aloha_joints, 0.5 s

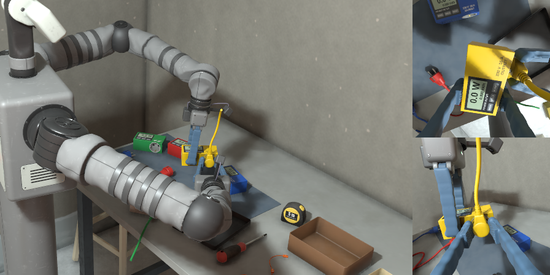R joints 73 56 -108 108 -118 -28 -161, 541 -71 166, 43 90 -5, 90 -44 1, 27. L joints 99 13 -103 85 -104 99 13, 515 1 165, -11 1 -99, -42 -91 4, 59. Camera -301 -1463 1089, 45 77 -46, 88 -48 6
[1.734, 0.233, -1.803, 1.482, -1.818, 1.732, 0.235, 0.47, 1.275, 0.984, -1.882, 1.893, -2.054, -0.487, -2.811, 0.22]

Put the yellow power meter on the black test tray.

[1.732, 0.219, -1.790, 1.483, -1.806, 1.720, 0.188, 0.39, 1.278, 0.941, -1.878, 1.874, -2.058, -0.483, -2.799, 0.00]
